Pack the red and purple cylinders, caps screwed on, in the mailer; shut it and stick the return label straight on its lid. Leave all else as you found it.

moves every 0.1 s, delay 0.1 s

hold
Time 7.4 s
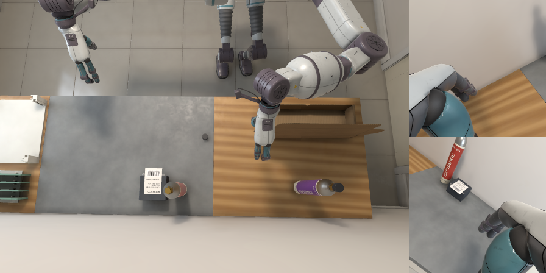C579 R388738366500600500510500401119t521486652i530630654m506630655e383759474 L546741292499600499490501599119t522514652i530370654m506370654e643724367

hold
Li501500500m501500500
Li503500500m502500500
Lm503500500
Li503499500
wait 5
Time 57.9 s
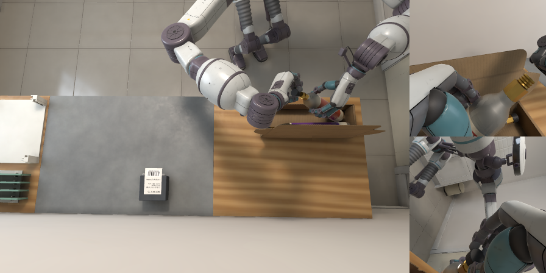C579 R581732332569573499516486598016t521540653i534579655m509573654e473728381 L609756331451587500502501600053t522480653i533407655m509406654e718750430

hold
R502501499
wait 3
R502501500
R504502500500501499500
R506502500499501499500
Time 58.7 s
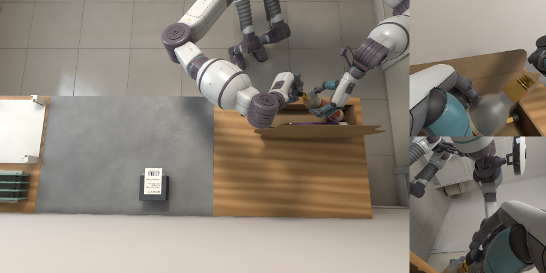C579 R582732332569573499516486598016t521540653i534579655m509573654e473729381 L609756331451587500502501600053t522480653i533407655m509406654e718750430

R507502500
R507502501499500499500
R506503501499501499500
R504503500
hold
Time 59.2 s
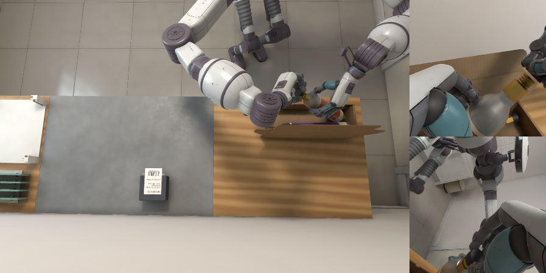C579 R585733332570571497518487598016t521540653i534579655m509573654e473729381 L609756331451587500502501600053t522480653i533407655m509406654e718750430

R503502499
R503503499
R503503500
R502502500
hold
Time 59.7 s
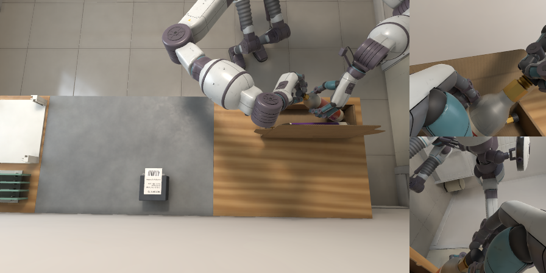C579 R586734332570571497518487598016t521540653i534579655m509573654e474729381 L609756331451587501502500600053t521480653i533407655m509406654e718750430

hold
hold
R501502500
R503503499
R504504499
R504503500503502500500t505534486i496476490
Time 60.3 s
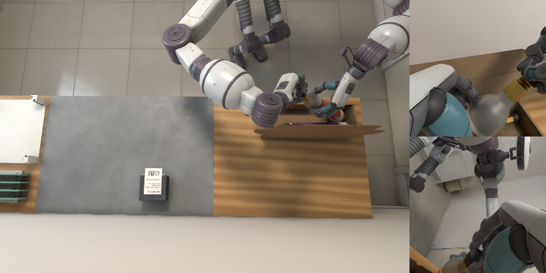C579 R587735332570571497518487598016t521540653i534579655m509573654e474729380 L610756331450587501502500600053t521480653i533407655m509406654e718750431

R502502500515515499500
R500502499528529499500
R498503499535537498500
R498502499537538497500
R499501500537539497500
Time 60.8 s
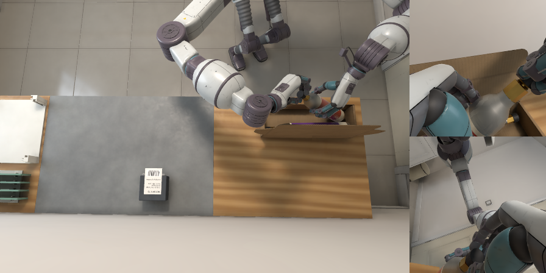C579 R587736332569572497553452569016t520540653i534578654m508573654e461734390 L610757331450587501502500600053t521480653i533407655m509406654e718750431

R500501500536538497500
R499501501533535497500
R499502501530532497500
R499501500526528497500
R500501501521523498500
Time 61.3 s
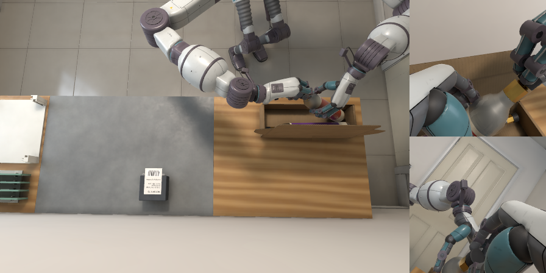C579 R587737332569572498571431489016t520539653i534578654m508573654e447735406 L610757331450587501502500600053t521479653i533407655m509406654e718750431

R500501501517518499500
R500500501515516499500
R500500500514516499500
R501500500514516499500
R500500501514516500500
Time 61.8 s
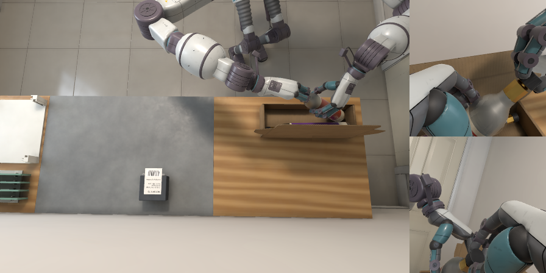C579 R587737332570571497560439448016t520539653i534578654m508573654e443734412 L610757331450587501502500600053t521479653i533407655m509405654e718750431

R500500501515515500500
R501500501515515499500
R501500500514515499500
R500500500515517500500
R500500500518519500500
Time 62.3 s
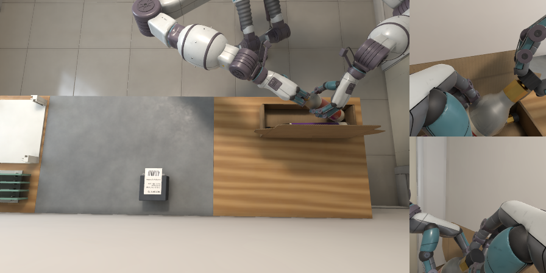C579 R587737333570571497541457420016t520539653i534578654m508573654e442732413 L610756331450587501502500600053t521479653i533407655m509405654e718750431

R501500500520521499500
R501500501521522499500
R501499501526527499500
R502499501532533499500e520474478
R502499501535536499500t508534486
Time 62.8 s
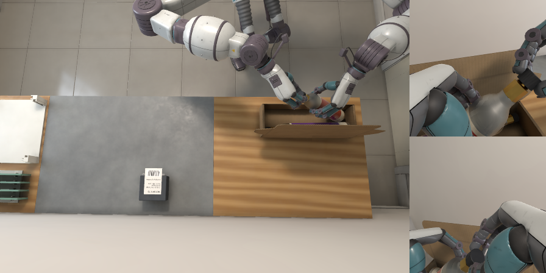C579 R587737333571571497501495400016t519539653i534578654m508573654e447724408 L610756331450587501502500600053t521479653i533407655m509405654e718750431

R502499501537537499500
R503499501538537500500
R503498501538538500500
R503498501538538500500e538466475
R503498501538537499500
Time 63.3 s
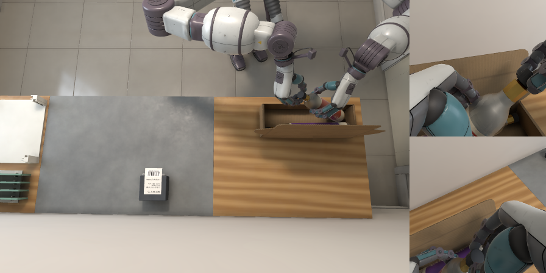C579 R587737333571570496442554439016t520539653i534578654m508573654e464706396 L610756331450587501501500600053t521479653i533407655m509405654e718750430

R503499500538537499500 Lt503462490i499521495m499518496
R503499500538536499500e532483482
R503499500532530499500
R502499500524522499500
R502499500519517499500e513487497
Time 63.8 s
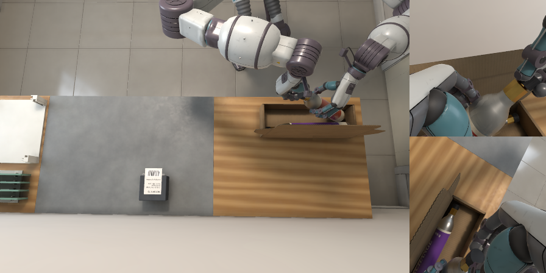C579 R588737333570571496431569522016t520539653i534578654m508573654e477698388 L610756331450587501501500600053t521479653i534407655m509405654e718750430

R503500500517515499500e514472505
R503499500514513499500e513464511
R502498500508508499500
R502499500e504490503
hold
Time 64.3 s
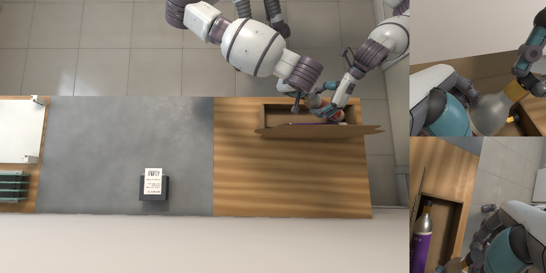C579 R588736333569572496440561551016t520540653i534578654m508573654e481687391 L610756331450587501502500600053t521479653i534407655m509405654e718750431

hold
hold
hold
hold
hold
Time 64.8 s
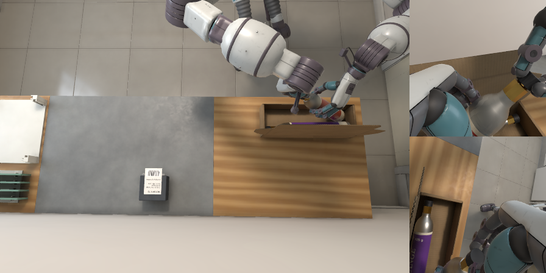C579 R588736333569572496439561551016t521540653i534578654m508573654e482686391 L610756331450587501502500600053t521479653i534407655m509405654e718750431

hold
hold
hold
hold
hold
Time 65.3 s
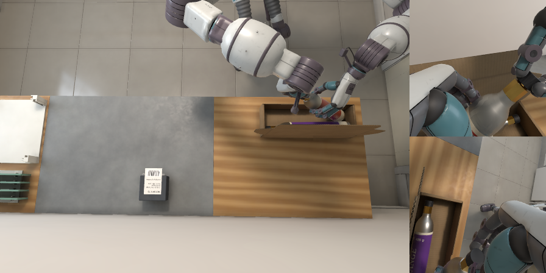C579 R588736333569572496439561551016t521540653i534578654m508573654e482686391 L610756331450587501502500600053t521479653i534407655m509405654e718750431

hold
hold
Rt506528490i497481493m500491496
Rt502511497i499492498m500496499
Rt500499500i500501500m500501500
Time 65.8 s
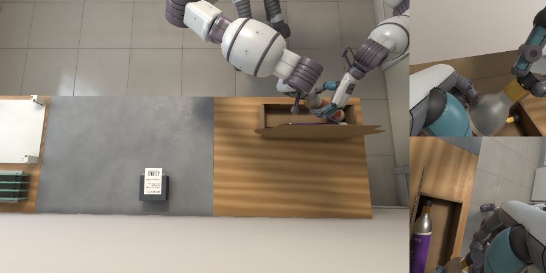C579 R588736333569572496439561551016t521540653i534579654m509573654e482686391 L610756331450587501502500600053t521479653i534407655m509405654e718750431

hold
Rt500499500
Ri499500500m500501500
Rt500498500i500502500m500502500
Rt500493500i500506500m500509500
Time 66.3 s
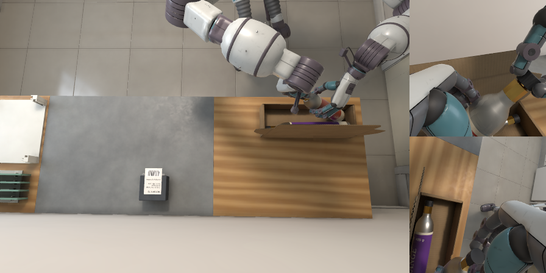C579 R588736333569572496440561551021t520537653i534581655m508575654e481686391 L610756331450587501502500600053t521479653i534407655m509405654e718750431

Rt501491500i500509499m500513500
Rt501494500i499509499m501513500
Ri500503500m501505500
Ri500498500m500499500
R500500501499498500500 Lt504462490i498521495m500518497
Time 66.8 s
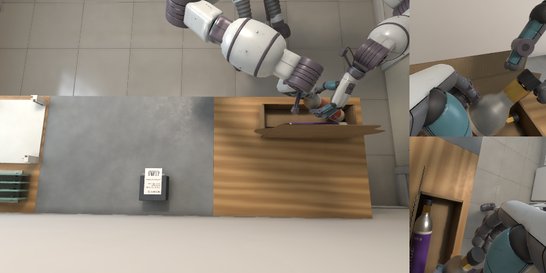C579 R589736333570572496440561551040t521530653i534591654m509589654e482686391 L610757331450587501502500600053t521479653i534407655m509405654e718750431

R500500501487486501500i500496500
R499500501472472501500
R499500502464464502500
R498500502463462502500e471513515
R498500501462463502500
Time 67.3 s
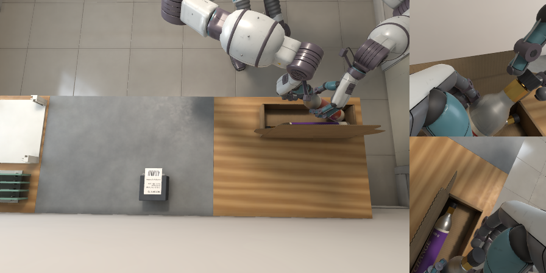C579 R588737333570571497428570497037t521529653i534586654m509586654e473688396 L610757331450587501502500600053t521479653i534407655m509405655e718750431

R498501500462463502500
R498501501462463502500
R498501501462462501500e463542517
R498501500463462501500
R498501499463463501500
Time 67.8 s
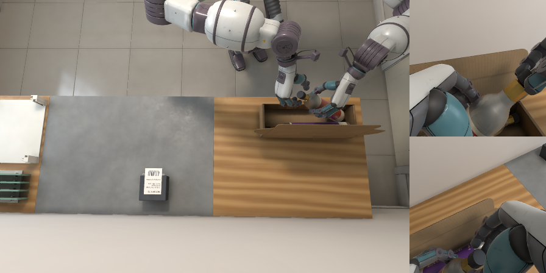C579 R588737333569572498460536416037t521529653i534586654m509586654e455706405 L610757331450587501502500600053t521479653i534407655m509405655e718750431

R498501499463463501500
R499501500464464500500
R498501500469469500500
R498500499476476500500
R500500499480479500500
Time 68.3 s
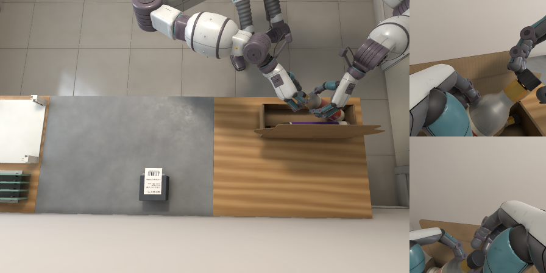C579 R587738333569573497519477405037t521529653i534586654m509586654e443724413 L610757331450587501502500600053t521479653i534407655m509405655e718750431

R500501500481480500500
R499500499483482499500
R499500499485484499500
R500500499486485500500
R501500499486485500500e500511496
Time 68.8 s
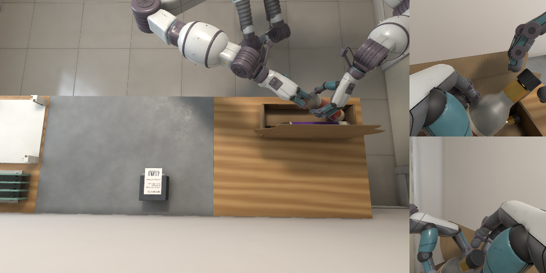C579 R587738333569572497548451427037t521529653i534586654m509586654e442728414 L610757331450587501502500600053t521479653i534407655m509405655e718750431

R500500499487485500500
R500500500486485500500e503512492
R500498499485485500500
R500500500485484500500
R501499500485484500500
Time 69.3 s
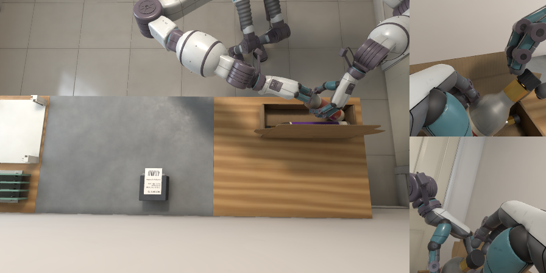C579 R587737332570572496564436457036t521529653i534586654m509586654e444733410 L610757331450587501502500600053t521479653i534407655m509405655e718750431

R501499500485484501500
R501499500483482501500
R500500499481480501500
R501500499480478501500e516504479 Le501502501
R501500499477475501500e521508474 Le501503501
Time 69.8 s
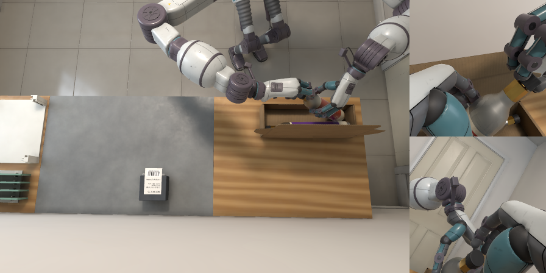C579 R588737332570571496571430500036t521529653i534586654m509586654e449734403 L610757331450587501502500600053t521479653i534407655m509405655e718750431

R501501500471469502500
R502500500465464503500
R503499500463462503500e539493463
R503499500463462504500 Le502498501
R502500500463462504500
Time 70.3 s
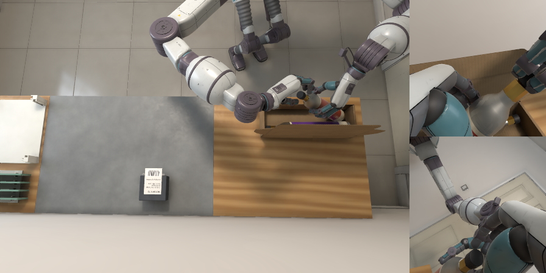C579 R588737332571570496549454574036t521529653i534586654m509586654e466733386 L610757331450587501502500600053t522479653i534407655m509405655e718750430

R501498501469468504500
R501499501483482504500
hold
hold
hold
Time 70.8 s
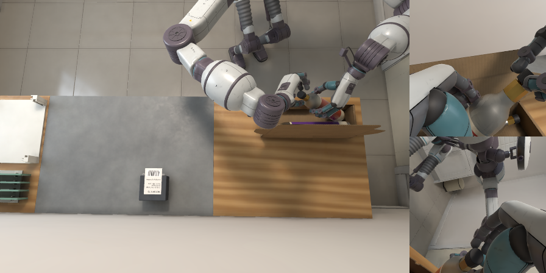C579 R589736332570571497517487598036t521529653i534586654m509586654e475729380 L610757331450587501502500600053t521479653i534407655m509405655e718749431

hold
hold
Rt500504500i500496500m500497500
R499500500m500496500
Rt500504500i500496500
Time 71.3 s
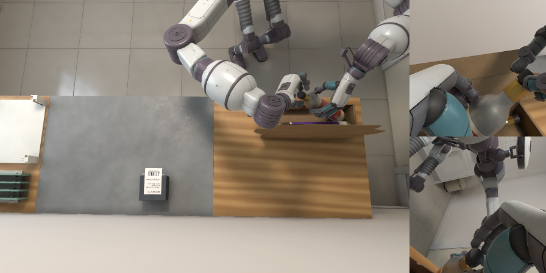C579 R589736332570572497518487598033t521531653i534584654m509585654e475729380 L610757331450587501502500600053t521479653i534407655m509405655e718749431

Rt500504500i500496500m500496500
Rt500504500i500496500m501496500
Ri500501500
Rt500504500m500496500
Rt500499500m500496500
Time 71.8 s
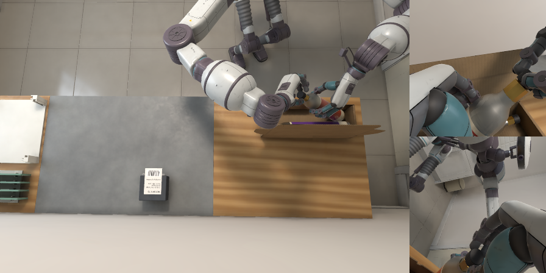C579 R588736332570572497518487597024t521536653i534582655m509579654e475729380 L610757331450587501502500600053t521479653i534407655m509405655e718749431

Rm500496500
Rm500496500
Rt500501500m500501500
Rt501512497i499495499m499496498 Lt505462490
Rt502525492i498488497m499490495
Rt503529490i498486496m499487495
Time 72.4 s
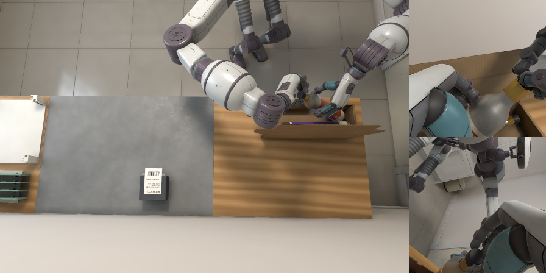C579 R588736332570572497518487597019t521538653i534582654m509575653e475729380 L610757331450587501502500600053t522479653i534407655m509406655e718749431

Rt503523493i499488497m500492497
R500500501501501499500t503522493i498487496
R500500500512512499500i498487496
R499501500526527499500t503525491i498485496m499491496
R498501500534536498500t504529489i498483495m499489495e466516525
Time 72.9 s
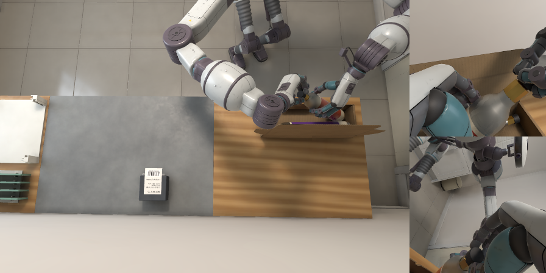C579 R589736332569572497529476592016t521541652i534581654m509572653e470730383 L610757331450587501502501600053t522480653i534407655m510406655e718750431

R498501500537538497500t505532487i497482494m499488494
R498501500537538497500
R499501501537538497500t505534486i497480494m499488495
R499501502534536497500
R499500502530533497500
